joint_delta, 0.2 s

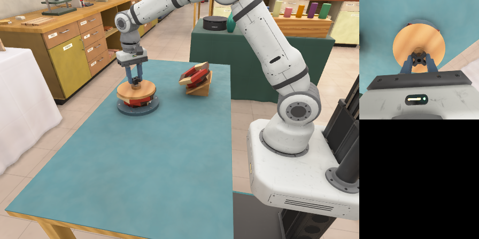R joints 13 35 81 0 64 -150, 652 -133 123, 0 0 -100, 69 73 0, 34. Torso joints 434. Base. Camera 313 629 513, 16 -79 -59, -98 -19 0

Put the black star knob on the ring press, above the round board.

R500504498500502795467 B500500500
